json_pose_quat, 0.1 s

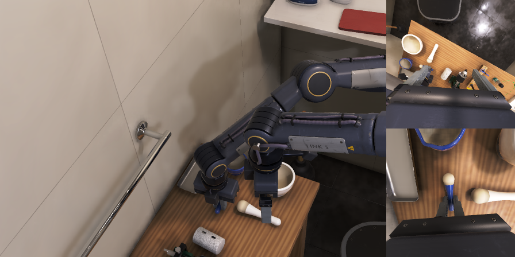R 628 25 13, -2 -7 -100, -95 30 0, 13. L 497 162 270, 0 0 -100, 0 100 0, 110. Base. Camera 488 813 1256, 15 -64 -75, -99 -9 -11
{"right": {"position": [0.628, 0.025, 0.013], "rotation": [0.028, 0.591, -0.806, 0.021], "gripper": 0.013}, "left": {"position": [0.497, 0.162, 0.270], "rotation": [0.001, 0.000, -1.000, 0.000], "gripper": 0.110}, "base": [0.000, 0.000, 0.000]}

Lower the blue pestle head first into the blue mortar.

{"right": {"position": [0.627, 0.025, 0.020], "rotation": [0.010, 0.592, -0.806, 0.009], "gripper": 0.001}, "left": {"rotation": [0.000, 0.000, -1.000, 0.000]}}
